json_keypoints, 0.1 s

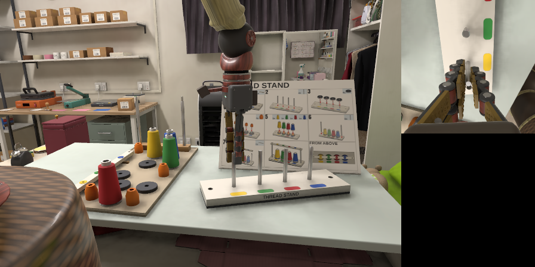R 508 -314 907, 0 0 -100, -95 -32 0, 8. Base. Camera -169 -351 1142, 95 18 -25, 17 -98 -3
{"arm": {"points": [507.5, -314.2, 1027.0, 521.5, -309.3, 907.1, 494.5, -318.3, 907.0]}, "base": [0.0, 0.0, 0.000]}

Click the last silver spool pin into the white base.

{"arm": {"points": [507.9, -314.0, 1026.2, 528.1, -306.8, 906.2, 486.7, -320.6, 906.3]}}
